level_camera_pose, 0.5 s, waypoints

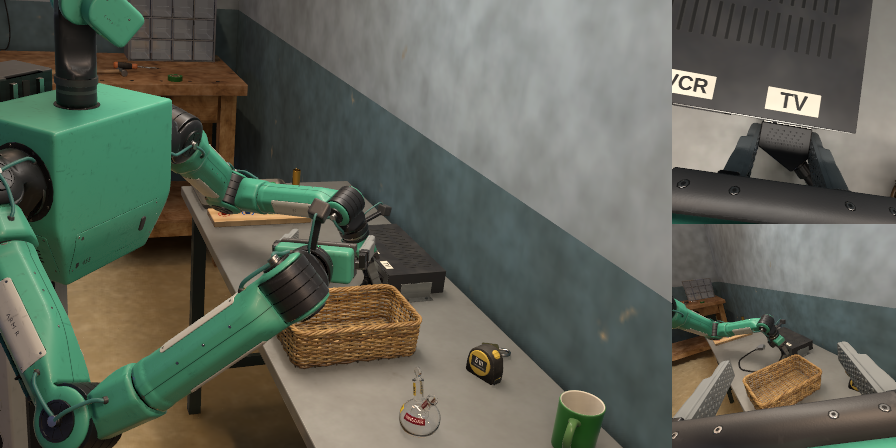R 38 500 1173, 24 7 97, 97 -9 -23, 110. L 163 853 1797, 40 91 16, 34 1 -94, 47. Camera 1689, 3 37 93, 100 -9 0
R510625543524507597597491477110 L541713699540591516534501406047

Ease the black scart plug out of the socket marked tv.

L539713699539591516536501407038
